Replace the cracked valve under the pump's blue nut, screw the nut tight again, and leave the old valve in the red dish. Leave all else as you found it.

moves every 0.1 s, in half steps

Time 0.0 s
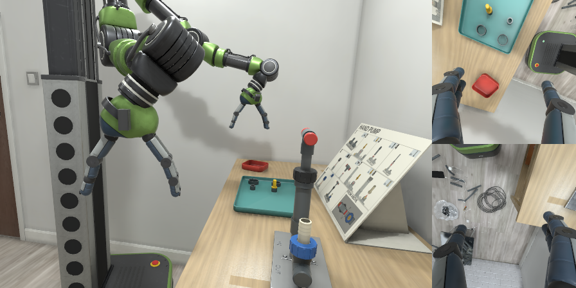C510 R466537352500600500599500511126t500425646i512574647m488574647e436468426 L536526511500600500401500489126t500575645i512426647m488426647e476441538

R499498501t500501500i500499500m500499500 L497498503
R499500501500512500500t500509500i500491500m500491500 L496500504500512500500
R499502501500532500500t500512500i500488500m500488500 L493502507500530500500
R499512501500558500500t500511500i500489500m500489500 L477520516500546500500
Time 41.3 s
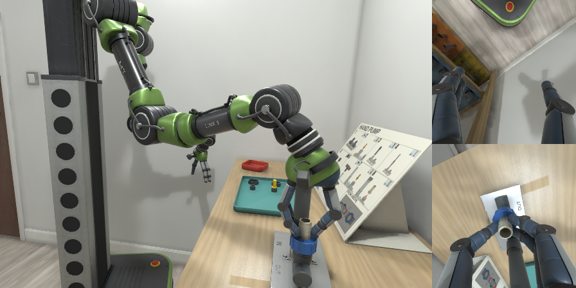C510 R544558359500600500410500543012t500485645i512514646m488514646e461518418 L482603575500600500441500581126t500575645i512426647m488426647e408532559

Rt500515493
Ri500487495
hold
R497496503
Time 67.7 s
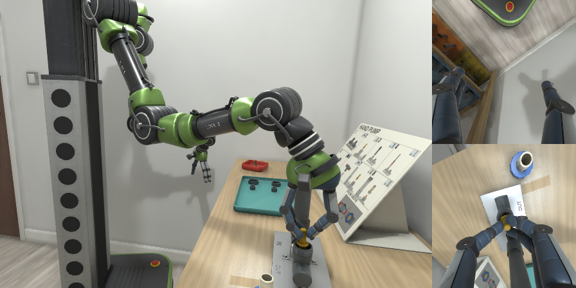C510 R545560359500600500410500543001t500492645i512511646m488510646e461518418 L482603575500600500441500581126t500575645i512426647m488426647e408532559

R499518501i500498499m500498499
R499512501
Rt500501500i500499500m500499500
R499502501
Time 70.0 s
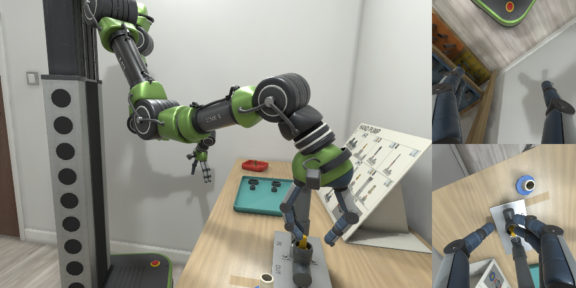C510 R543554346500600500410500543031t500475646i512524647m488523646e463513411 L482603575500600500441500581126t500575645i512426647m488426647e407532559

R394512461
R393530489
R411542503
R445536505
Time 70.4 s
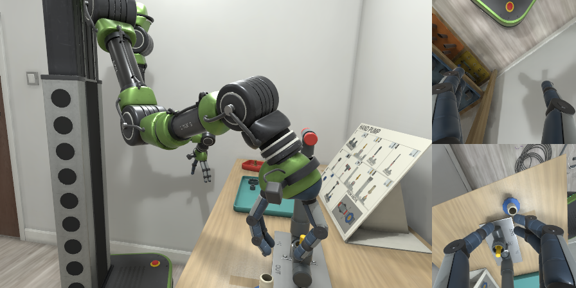C510 R527558341500600500410500543031t500475646i512524647m488523646e454518412 L482603575500600500441500581126t500575645i512426647m488426647e407532559

hold
hold
R496502501
hold
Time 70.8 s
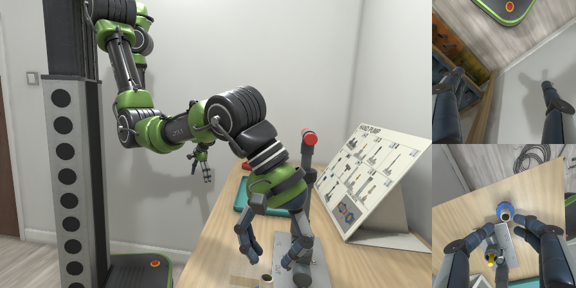C510 R524561341500600500410500543031t500475646i512524647m488523646e452520413 L482603575500600500441500581126t500575645i512426647m488426647e408532559

hold
hold
hold
R496516501
R493534501500502500500
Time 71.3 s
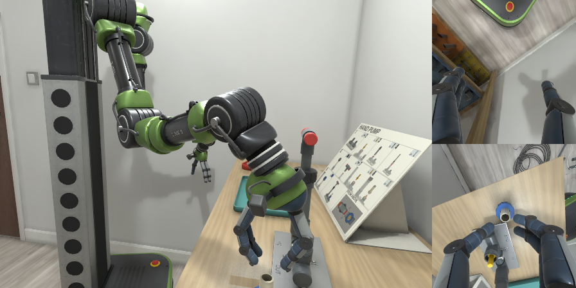C510 R524562341500600500410500543031t500475646i512524647m488523646e452520413 L482603575500600500441500581126t500575645i512426647m488426647e408532559

R493550501
R496552501
R499554501
R499550501
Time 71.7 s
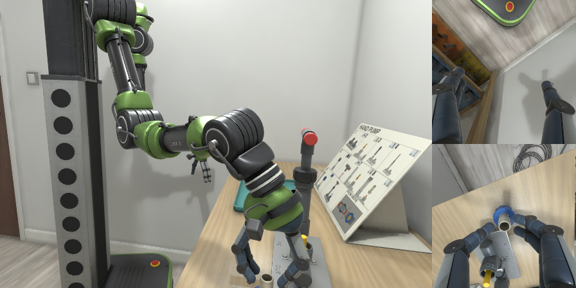C510 R523571341500600500410500544031t500475646i512524647m488523646e451520414 L482603575500600500441500581126t500575645i512426647m488426647e408532559

R499536501
hold
hold
hold
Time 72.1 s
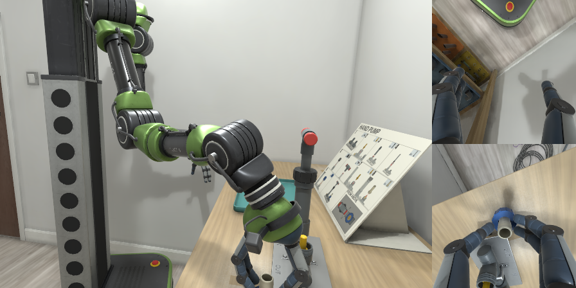C510 R523574341500600500410500544031t500475646i512524647m488523646e451521414 L482603575500600500441500581126t500575645i512426647m488426647e408532559

hold
Rt500508500i500492500m500492500
Rt500502500i500499500m500499500
Rt500507498i500495499m500496499
Rt500505500i500495500m500495500
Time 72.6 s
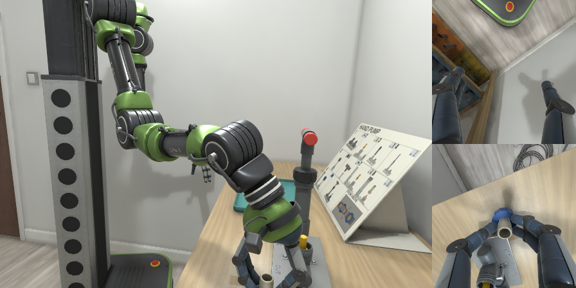C510 R523574341500600500410500544022t500480645i512520646m488520646e451521414 L482603575500600500441500581126t500575645i512426647m488426647e408532559

Ri500495500m500496500
Rm500497501
Ri500496500m500496500
Rt500504498i500497499m500497499
Rt500506497i500496498m500496498
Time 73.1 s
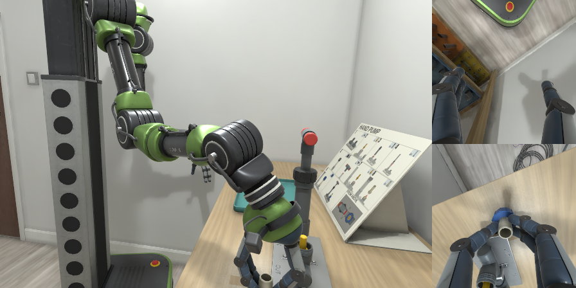C510 R523574341500600500410500544015t500483646i512515647m488516647e451521414 L482603575500600500441500581126t500575645i512426647m488426647e408532559

Rt500508497i500495498m500495498
Rt500508497i500494498m500494498
Rt500508497i500493498m500493498
Rt500508497i500492497m500492497
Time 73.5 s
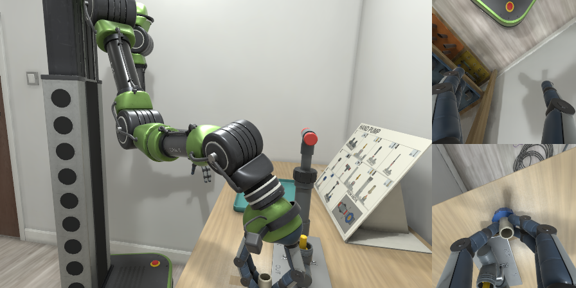C510 R523574341500600500410500544013t500485644i512515646m488516646e451521414 L482603575500600500441500581126t500575645i512426647m488426647e408532559

hold
R497480503t500509497
R497450503
R504414507
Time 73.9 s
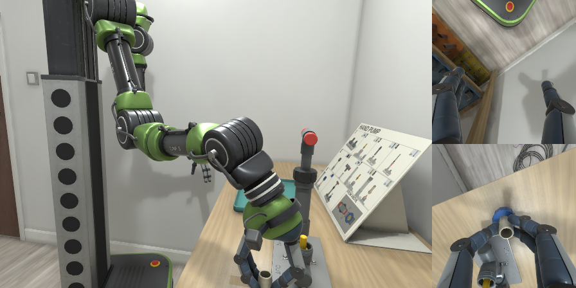C510 R523572341500600500410500544012t500485644i512515646m488515646e451521414 L482603575500600500441500581126t500575645i512426647m488426647e408532559

R513386515i500492497
R533376530t500510496m500492497
R554384548t500511496i500491497m500491497
R569408561t500512495i500490496m500490496
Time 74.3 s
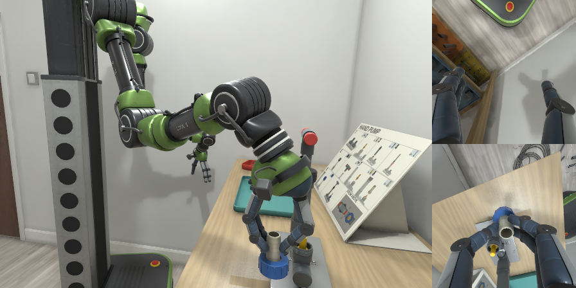C510 R528555345500600500410500544012t500486644i512515646m488515646e454519414 L482603575500600500441500581126t500575645i512426647m488426647e408532559

R576440569i500489496
R575468567
R568486563
R554496551
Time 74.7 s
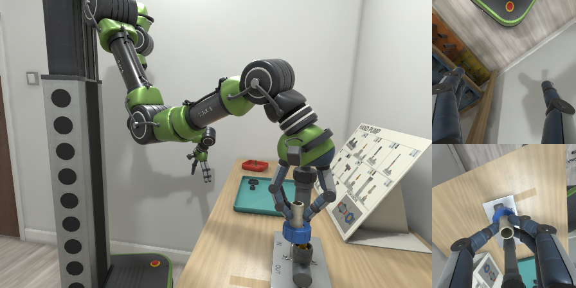C510 R540547355500600500410500544011t500486644i512515646m488515646e460517416 L482603575500600500441500581126t500575645i512426647m488426647e408532559

R532498533
hold
hold
hold
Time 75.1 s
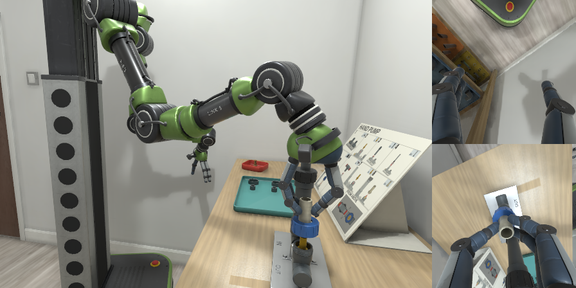C510 R544548359500600500410500544011t500486644i512515646m488515646e462517417 L482603575500600500441500581126t500575645i512426647m488426647e407532559

hold
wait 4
R499506501
R499516501500498497500
R499526501
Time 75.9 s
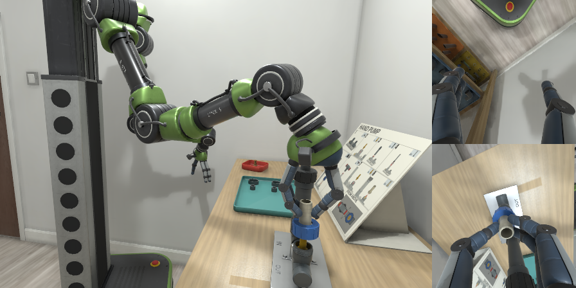C510 R544549359500600500410500543011t500486644i512515646m488515646e462517417 L482603575500600500441500581126t500575645i512426647m488426647e407532559

R496528501
R496530501
R497530503
R499532501
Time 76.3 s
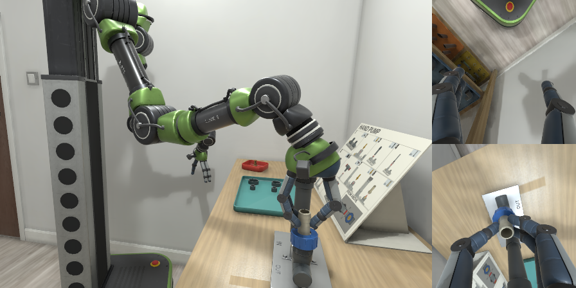C510 R544554359501600500410501543011t500486644i512515646m488515646e461518418 L482603575500600500441500581126t500575645i512426647m488426647e407532559

R499528501
R499520501
Rt500509497i500492497m500492498
R499502501500500500500t500503499i500497499m500497499
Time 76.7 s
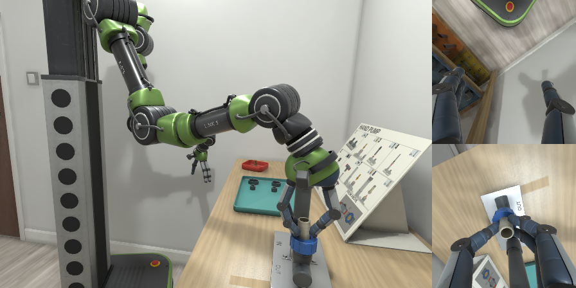C510 R544558359501600500410501543012t500486644i512515646m488515646e460518418 L482603575500600500441500581126t500575645i512426647m488426647e408532559

Rt500499500i500501500m500501500
Rt500498500i500502500m500502500
Rt500497500i500503500m500503500
Rt500496500i500504500m500504500
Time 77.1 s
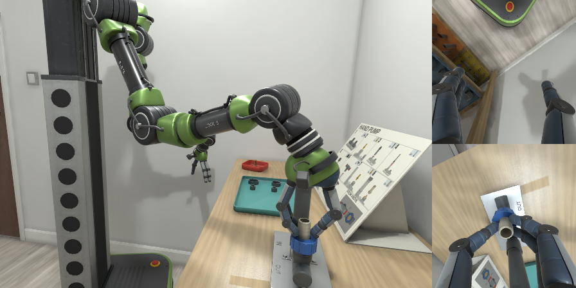C510 R544558359501600500410500543017t500483645i512517646m488518646e460518418 L482603575500600500441500581126t500575645i512426647m488426647e408532559

Rt500487500i500513500m500513500
Rt500483500i500516500m500516500
hold
Rt500492500m500507500
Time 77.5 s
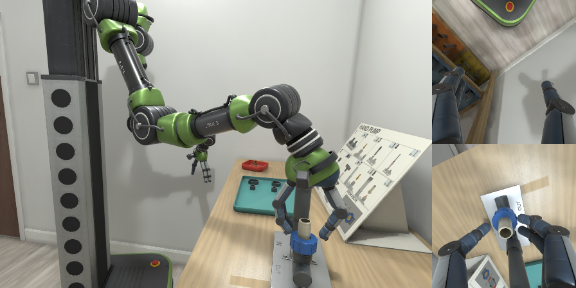C510 R544558359501600500410500543048t500467645i512532646m488532646e460518418 L482603575500600500441500581126t500575645i512426647m488426647e408532559

Ri500503500
hold
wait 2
R497506503499454501500
R497514503500408503500
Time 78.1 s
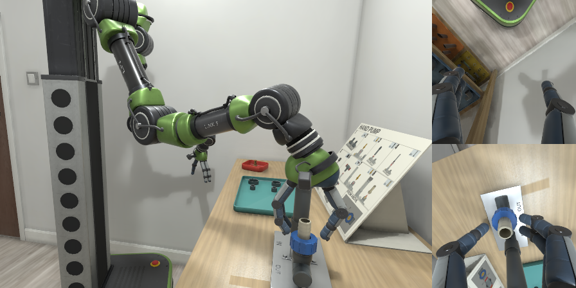C510 R544558359500600500406500533051t500465645i512533646m488533646e460518418 L482603575500600500441500581126t500575645i512426647m488426647e408532559

R496518501499372501500
R499518501500358500500
R500516500500352497500
R501512501503350497500
